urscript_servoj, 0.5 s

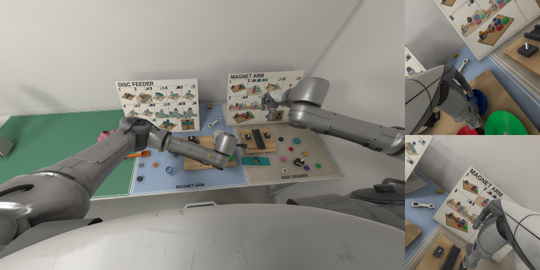R joints 20 75 -35 138 36 -73 66, 522 -333 222, 0 0 -100, 100 1 0, 21, tips 15 25 122, 17 77 123, 7 47 80, -11 43 71. L joints 59 9 -98 99 19 -90 113, 483 -139 25, 0 0 -100, -100 1 0, 10, tips 17 -32 121, 19 -68 123, 7 -49 67, -11 -47 60. Torso joints 808. Base. Head -5 57. Camera 124 -9 694, 54 -5 -84, -9 -100 0
servoj([0.3524, 1.3011, -0.6097, 2.4170, 0.6321, -1.2806, 1.1468]) # right
rq_move(204) # right
set_thumb([0.015, 0.025, 0.122]) # right
set_index([0.017, 0.077, 0.123]) # right
set_middle([0.007, 0.047, 0.080]) # right
set_ring([-0.011, 0.043, 0.071]) # right
servoj([1.0269, 0.1529, -1.7041, 1.7280, 0.3306, -1.5726, 1.9792]) # left
rq_move(229) # left
set_thumb([0.017, -0.032, 0.121]) # left
set_index([0.019, -0.068, 0.123]) # left
set_middle([0.007, -0.049, 0.067]) # left
set_ring([-0.011, -0.047, 0.060]) # left
set_torso([0.808])
set_base([0.000, 0.000, 0.0000])
set_head([-0.0875, 0.9944])

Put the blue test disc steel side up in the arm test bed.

servoj([0.1132, 1.4388, -0.5333, 2.3511, 0.6291, -0.9518, 0.9963]) # right
set_thumb([0.016, 0.025, 0.122]) # right
set_index([0.018, 0.077, 0.123]) # right
set_ring([-0.011, 0.044, 0.071]) # right
servoj([1.0425, 0.1618, -1.6877, 1.7645, 0.3436, -1.6027, 1.9770]) # left
rq_move(226) # left
set_thumb([0.017, -0.031, 0.121]) # left
set_index([0.018, -0.069, 0.123]) # left
set_middle([0.007, -0.049, 0.068]) # left
set_ring([-0.011, -0.046, 0.061]) # left
set_base([0.000, 0.000, 0.0004])
